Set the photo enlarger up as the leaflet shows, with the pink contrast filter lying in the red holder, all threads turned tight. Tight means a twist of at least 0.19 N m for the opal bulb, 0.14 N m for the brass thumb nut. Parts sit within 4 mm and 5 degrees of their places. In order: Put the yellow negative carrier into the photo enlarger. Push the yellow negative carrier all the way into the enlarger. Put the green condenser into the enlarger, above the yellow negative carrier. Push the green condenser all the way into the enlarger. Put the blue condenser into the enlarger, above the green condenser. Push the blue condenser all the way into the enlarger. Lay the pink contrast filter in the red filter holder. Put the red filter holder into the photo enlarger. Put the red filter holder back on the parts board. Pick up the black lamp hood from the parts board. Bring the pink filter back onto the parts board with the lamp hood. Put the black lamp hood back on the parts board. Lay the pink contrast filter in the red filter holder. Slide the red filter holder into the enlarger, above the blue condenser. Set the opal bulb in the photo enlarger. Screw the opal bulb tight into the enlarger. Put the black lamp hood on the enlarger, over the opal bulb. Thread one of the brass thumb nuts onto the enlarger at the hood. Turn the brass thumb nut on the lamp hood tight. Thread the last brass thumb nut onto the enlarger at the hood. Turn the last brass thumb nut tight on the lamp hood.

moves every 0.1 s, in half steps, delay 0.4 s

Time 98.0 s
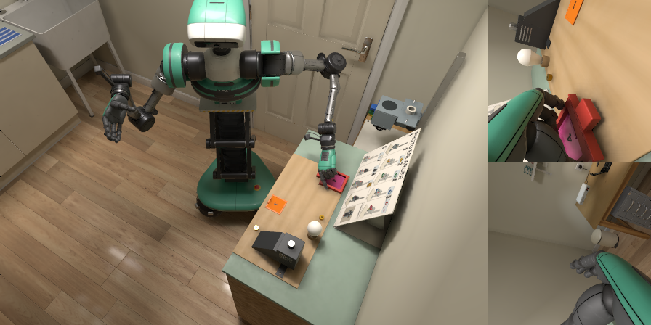C554 R392688430564484425436543436096t515488623i521606624m504606625r487607622l472604602e369765510 L585797443545586475549500587062t514504624i515399625m506455564r490458557l479459552e593734555

L500478500
hold
hold
hold
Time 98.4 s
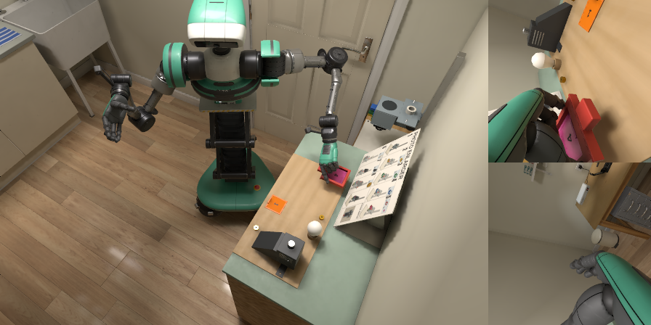C554 R392688430564484425436543436096t515488623i521606624m504606625r487607622l472604602e369765510 L584785443545586475549500587062t515504624i515399625m506455563r490457556l478458551e594727556

hold
Le493526505
Le487548506
Le482560510
L500498500e479564507
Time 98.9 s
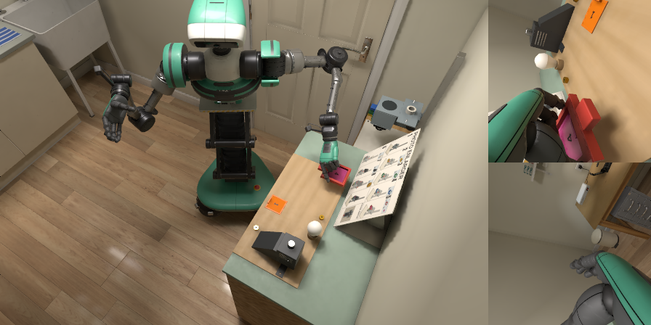C554 R392688430564484425436543436096t515488623i521606624m504606625r487607622l472604602e369765510 L584784443545586475549500587062t515504624i516399625m506455563r490457556l478458551e594727556

Le473570506
Le467576501
Le462578499
L500500500e454582493
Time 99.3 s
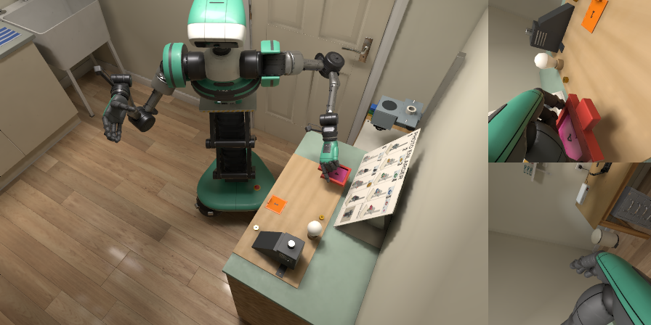C554 R392688430564484425436543436096t515488623i521606624m504606625r487607622l472604602e369765510 L584784443545586476549499587062t515504624i516399625m506455563r490457556l478458551e591738558

Lt503460498i500537502r500500499e449580489
Le444580484
Le439576477
L500498500498500500500e437570473
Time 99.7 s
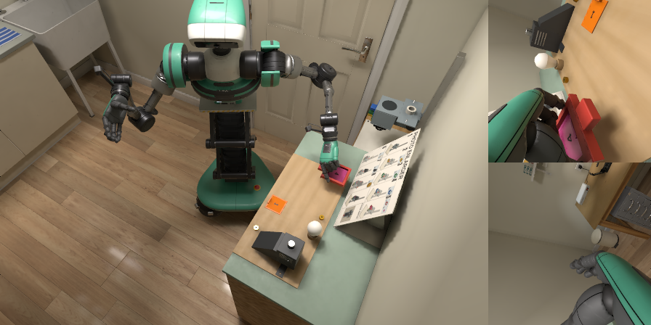C554 R392688430564484425436543436096t515488623i521606624m504606625r487607622l472604602e369765510 L584784443545586476549499587062t515504624i516399625m506455563r490457556l478458551e583754557

Le451548477
hold
L500498500
Lt500459498
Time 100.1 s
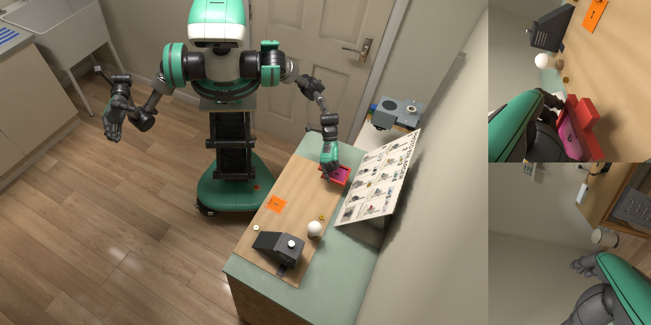C554 R392688430564484425436543436096t515488623i521606624m504606625r487607622l472604602e369765510 L584784443545586475549500587062t516504624i513399625m506455563r490457556l478458551e571770553

hold
L500498500
B499500504
B498501516
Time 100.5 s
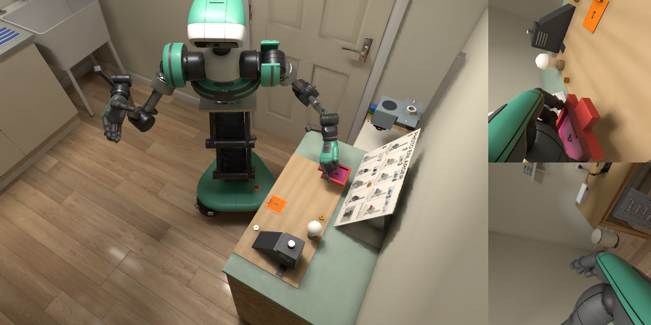C554 R392688430564484425436543436096t515488623i521606624m504606625r487607622l472604602e369765510 L584784443545586475549500587062t516504624i513399625m506455563r490457556l478458551e568772552

Lt500459498i503536503 B496502532
B494503548
B491503560
B490503569
B489504574
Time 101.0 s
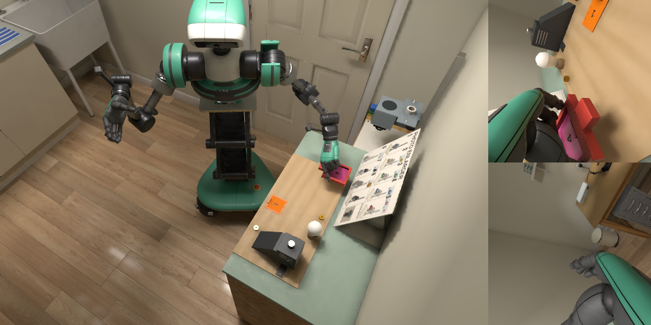C554 R395688428566484427438543435096t515488623i521606624m504606625r487607622l472604602e371765506 L587784447545586476546500589062t515504624i513399625m506455563r490457556l478458551e568772557

B490504575
B490504572
B491503566
B492503555
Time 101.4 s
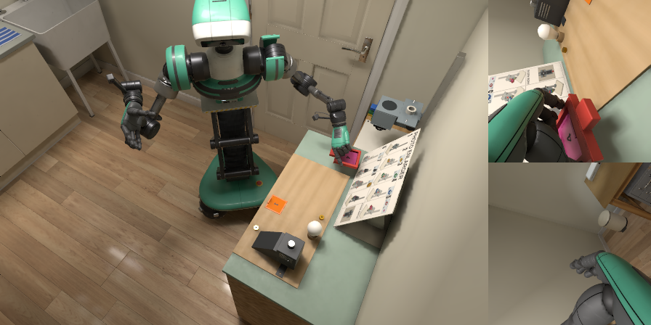C554 R415688422576484437448543426096t515488623i521606624m504606625r487607622l472604602e379765496 L602784468548586483533500595061t514503624i515398625m506455563r490457556l478458551e567772573

B494502542
B497501526
hold
hold
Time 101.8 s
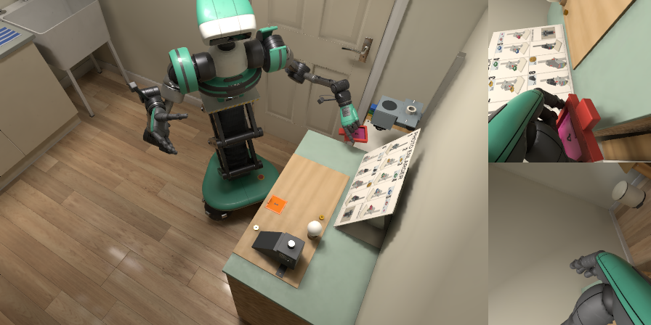C554 R446688418588484456466543416096t515488623i521606624m504606625r487607622l472604602e395765481 L618784505551586494511500599061t514503624i515398625m506455563r490457556l478458551e559772601

L498500498502500500500
Lt503460498
L500498502
hold
